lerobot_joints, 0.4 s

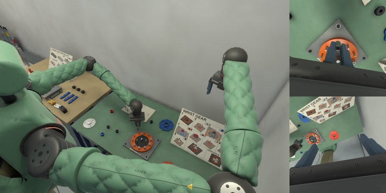R joints 112 63 -97 94 -79 101 -148, 780 -486 609, 0 0 -100, 0 -100 0, 110. L joints 78 26 -108 108 -110 71 -44, 632 -20 118, 1 0 -100, 75 -66 0, 15. Torso joints 923. Base. Camera 122 -678 1159, 50 55 -67, 73 -69 -3
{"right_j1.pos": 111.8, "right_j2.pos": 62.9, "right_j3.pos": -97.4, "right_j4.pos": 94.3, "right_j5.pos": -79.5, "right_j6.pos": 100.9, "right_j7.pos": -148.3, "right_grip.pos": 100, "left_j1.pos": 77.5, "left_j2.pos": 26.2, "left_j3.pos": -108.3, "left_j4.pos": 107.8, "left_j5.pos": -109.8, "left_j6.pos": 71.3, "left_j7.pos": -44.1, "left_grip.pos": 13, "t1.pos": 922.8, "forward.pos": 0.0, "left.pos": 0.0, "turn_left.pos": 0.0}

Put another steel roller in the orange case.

{"right_j1.pos": 111.8, "right_j2.pos": 62.9, "right_j3.pos": -97.4, "right_j4.pos": 94.3, "right_j5.pos": -79.5, "right_j6.pos": 100.9, "right_j7.pos": -148.2, "right_grip.pos": 100, "left_j1.pos": 75.6, "left_j2.pos": 23.0, "left_j3.pos": -109.9, "left_j4.pos": 114.6, "left_j5.pos": -114.3, "left_j6.pos": 73.4, "left_j7.pos": -32.6, "left_grip.pos": 0, "t1.pos": 923.6, "forward.pos": 0.0, "left.pos": 0.0, "turn_left.pos": 0.0}
